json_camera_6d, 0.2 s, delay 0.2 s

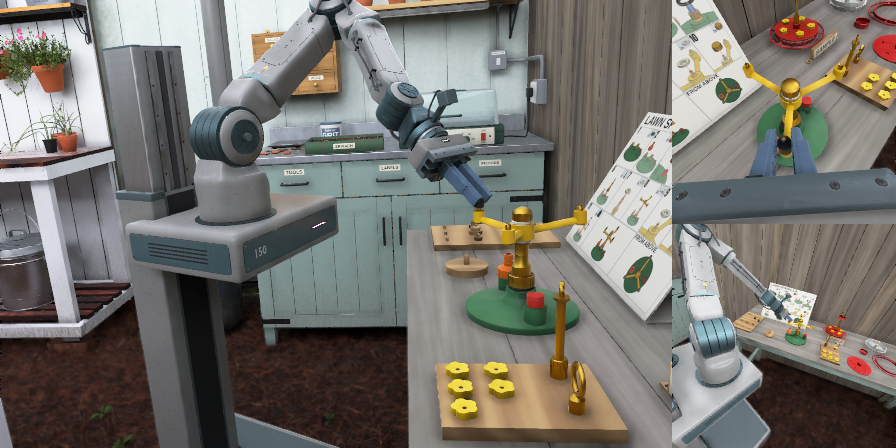R 232 -46 890, 53 74 -43, -77 20 -60, 15. Base. Camera 365, -7 -97 -25
{"arm": {"position": [0.232, -0.046, 0.890], "rotation": [0.355, -0.647, -0.675, -0.773, 0.204, -0.601], "gripper": 0.015}, "base": [0.000, 0.000, 0.000]}

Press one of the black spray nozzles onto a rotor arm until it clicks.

{"arm": {"position": [0.232, -0.029, 0.895], "rotation": [0.350, -0.660, -0.664, -0.774, 0.195, -0.602], "gripper": 0.000}, "base": [0.000, 0.000, 0.000]}
